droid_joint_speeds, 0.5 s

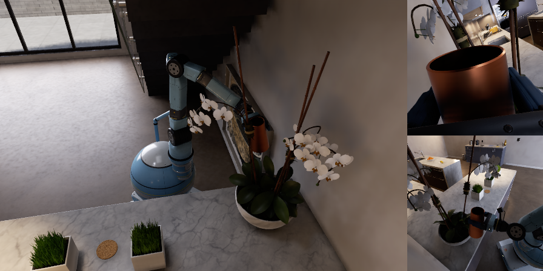R joints 26 -5 33 120 -111 51 -41, 749 -82 424, 76 -65 0, -63 -74 -24, 88. Camera 1144 -1174 1290, -44 65 -62, 83 56 0

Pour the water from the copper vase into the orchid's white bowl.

[-0.06, 0.34, 0.01, -0.28, -0.27, -0.07, 0.53, 0.17]
